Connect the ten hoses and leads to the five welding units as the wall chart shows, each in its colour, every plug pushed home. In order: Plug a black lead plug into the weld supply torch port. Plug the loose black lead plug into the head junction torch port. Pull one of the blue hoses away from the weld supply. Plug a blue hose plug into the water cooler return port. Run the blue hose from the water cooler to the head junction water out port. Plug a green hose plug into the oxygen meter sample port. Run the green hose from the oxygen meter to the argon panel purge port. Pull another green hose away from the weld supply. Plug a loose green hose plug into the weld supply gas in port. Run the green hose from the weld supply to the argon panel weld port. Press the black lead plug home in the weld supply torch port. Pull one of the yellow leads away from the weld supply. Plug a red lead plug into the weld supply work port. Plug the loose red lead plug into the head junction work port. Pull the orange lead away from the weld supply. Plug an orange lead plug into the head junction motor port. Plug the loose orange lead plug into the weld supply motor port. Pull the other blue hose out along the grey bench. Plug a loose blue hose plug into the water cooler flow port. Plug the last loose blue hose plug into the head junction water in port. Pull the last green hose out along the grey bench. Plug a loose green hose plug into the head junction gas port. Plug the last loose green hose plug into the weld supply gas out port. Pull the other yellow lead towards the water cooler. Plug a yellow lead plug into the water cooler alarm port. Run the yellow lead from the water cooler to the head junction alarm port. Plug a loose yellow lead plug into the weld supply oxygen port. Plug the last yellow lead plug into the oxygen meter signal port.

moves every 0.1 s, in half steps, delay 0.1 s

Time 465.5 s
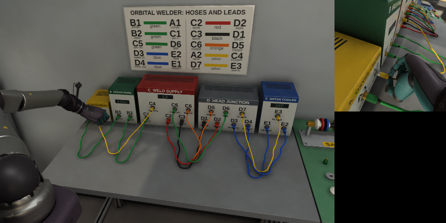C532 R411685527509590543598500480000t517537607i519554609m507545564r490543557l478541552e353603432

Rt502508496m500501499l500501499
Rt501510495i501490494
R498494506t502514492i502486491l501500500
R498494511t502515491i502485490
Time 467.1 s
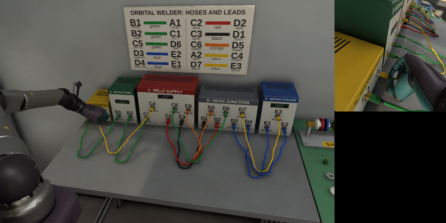C532 R411685529509590543598500479000t516538606i519554609m507546563r490543556l478542551e354604433

hold
hold
hold
Rt502513493i503486491l500500499
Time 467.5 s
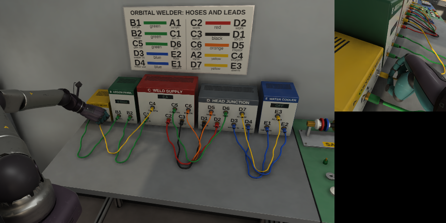C532 R411685528509590543598500480000t517538606i519554609m507545563r490543556l478542551e354603433

Rt502514492i503485490
Rt502513493i503486491r500500499
Rt502511494i503488492
R501498498t502507496i502493494m500499502r500499502l500499501
R502498501t501499500i500502497m500499504r500499504l501499503
Rt501494500i499508498m500497509r500498508l501498507
Rt500492501i498508499m499498508r500499505l500499505
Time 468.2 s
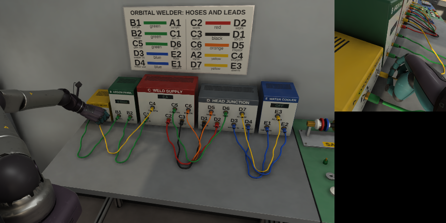C532 R411685528509590543598500480000t517538606i519556608m507544566r490542559l478541553e354603432

Rt500494500i499507500m499500506
Ri500503500m500500502r500500502l500500502
Rm500501502
Ri500499500r500500502
Rr500500502l501500501
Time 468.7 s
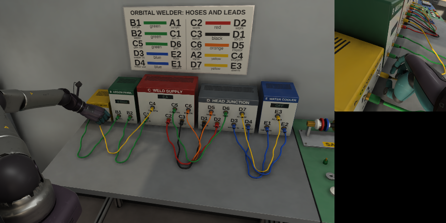C532 R411685529509590543598500480007t518531606i518563607m506543574r490541565l478540558e354603433

hold
R501498496l500500501
hold
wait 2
R502472497
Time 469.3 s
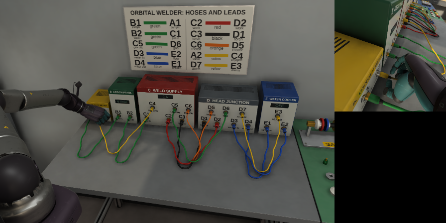C532 R411685528509590543598500480007t518531606i518563607m506544574r490541566l478540559e354603432

R501446491t499494500i499506500
R496416466t498482505i497518504
R488402435t498481512i497525516
R480394406t498481516i498517515
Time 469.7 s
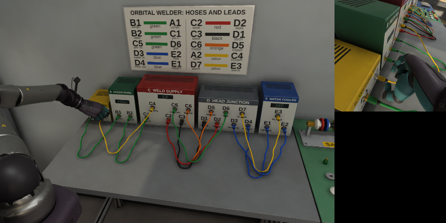C532 R410676526509590543598500480025t516519610i516575611m506544575r490541566l478540559e353598431

R477394385
R474396368i501502502
R473400358
R471404354i500501500
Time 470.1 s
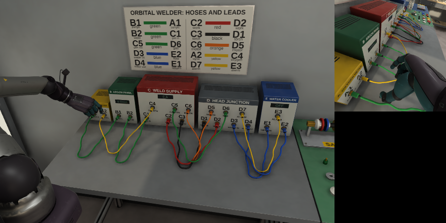C532 R406659508509590544598500480046t515505624i515589624m506544575r490541566l478540559e345581416

R473410358
R477426382
R485444409
R493466445
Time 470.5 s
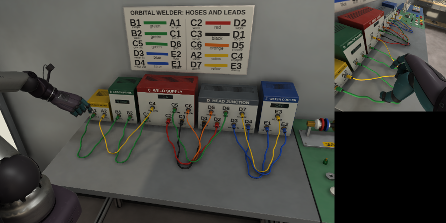C532 R402645487508590544598500480047t515505624i515589624m506544575r490541566l478540559e340566394

R497484472
hold
hold
hold
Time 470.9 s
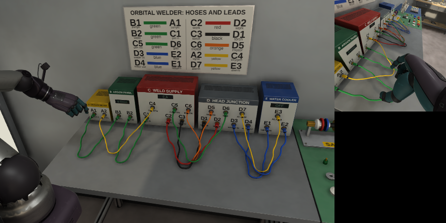C532 R401643482509590543598500480047t515505624i515589624m506544575r490541566l478540559e340563387

hold
hold
hold
hold
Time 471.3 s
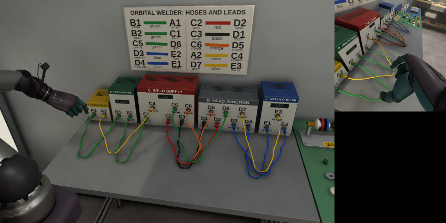C532 R401643482509590543598500480047t515505624i515589624m506544575r490541566l478540559e340563387

hold
hold
hold
hold
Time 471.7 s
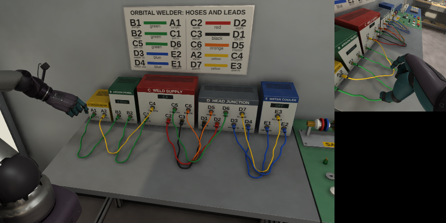C532 R401643482509590543598500480047t515505624i515589624m506544575r490541566l478540559e340563387

done
